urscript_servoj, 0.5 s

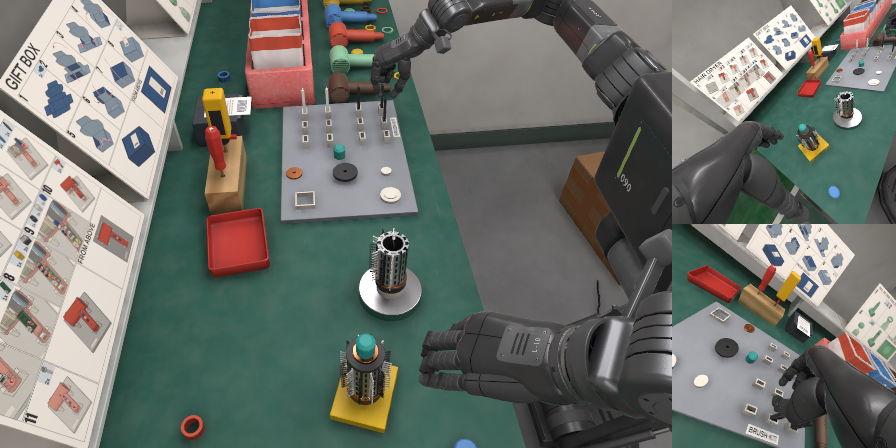R joints 128 88 -116 115 -108 63 -143, 443 -426 155, 9 1 -100, 99 -10 9, 6, tips 15 32 124, 15 62 126, 6 43 74, -10 40 66, -21 39 60. L joints 94 64 -45 88 101 -100 3, 435 350 334, -9 -15 -98, -86 50 0, 96, tips 15 12 123, 21 -106 124, 4 -106 125, -13 -107 122, -28 -104 102. Torso joints 321. Base. Camera 594 593 840, -1 -67 -74, -100 6 -3
servoj([2.2318, 1.5354, -2.0298, 2.0049, -1.8786, 1.1035, -2.5018]) # right
rq_move(239) # right
set_thumb([0.015, 0.032, 0.124]) # right
set_index([0.015, 0.062, 0.126]) # right
set_middle([0.006, 0.043, 0.074]) # right
set_ring([-0.010, 0.040, 0.066]) # right
set_little([-0.021, 0.039, 0.060]) # right
servoj([1.6377, 1.1130, -0.7892, 1.5304, 1.7663, -1.7516, 0.0595]) # left
rq_move(0) # left
set_thumb([0.015, 0.012, 0.123]) # left
set_index([0.021, -0.106, 0.124]) # left
set_middle([0.004, -0.106, 0.125]) # left
set_ring([-0.013, -0.107, 0.122]) # left
set_little([-0.028, -0.104, 0.102]) # left
set_torso([0.321])
set_base([0.000, 0.000, 0.0000])

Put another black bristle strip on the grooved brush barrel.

servoj([2.1668, 1.6311, -2.0224, 1.9019, -1.8828, 1.0276, -2.6508]) # right
rq_move(240) # right
set_middle([0.006, 0.043, 0.075]) # right
set_base([0.000, 0.000, -0.0002])
